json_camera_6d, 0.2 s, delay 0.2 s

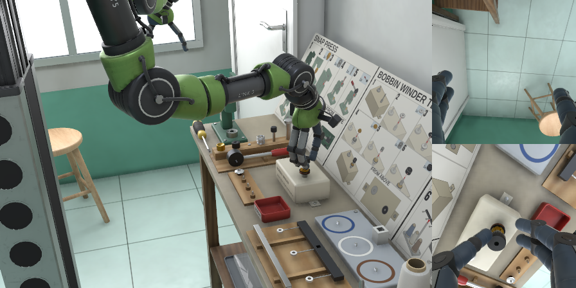R 216 34 1265, 5 91 41, -65 34 -68, 30, tips 0 -24 146, 12 23 146, -12 23 146. L -180 -329 1850, 6 91 42, -98 14 -16, 126, tips 0 75 145, 12 -74 147, -12 -74 147. Base. Camera 689, -6 -91 -42
{"right": {"position": [0.216, 0.034, 1.265], "rotation": [0.756, 0.231, -0.613, -0.653, 0.339, -0.677], "gripper": 0.030, "thumb": [0.000, -0.024, 0.146], "index": [0.012, 0.023, 0.146], "middle": [-0.012, 0.023, 0.146]}, "left": {"position": [-0.180, -0.329, 1.850], "rotation": [0.202, 0.398, -0.895, -0.977, 0.141, -0.158], "gripper": 0.126, "thumb": [0.000, 0.075, 0.145], "index": [0.012, -0.074, 0.147], "middle": [-0.012, -0.074, 0.147]}, "base": [0.000, 0.000, 0.000]}

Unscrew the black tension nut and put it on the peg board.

{"right": {"position": [0.214, 0.032, 1.284], "rotation": [0.740, 0.238, -0.629, -0.671, 0.334, -0.662], "gripper": 0.031, "thumb": [0.000, -0.024, 0.146], "index": [0.012, 0.023, 0.146], "middle": [-0.012, 0.023, 0.146]}, "left": {"position": [-0.181, -0.329, 1.850], "rotation": [0.202, 0.397, -0.895, -0.977, 0.140, -0.158], "gripper": 0.126, "thumb": [0.000, 0.075, 0.145], "index": [0.012, -0.074, 0.147], "middle": [-0.012, -0.074, 0.147]}, "base": [0.000, 0.000, 0.000]}
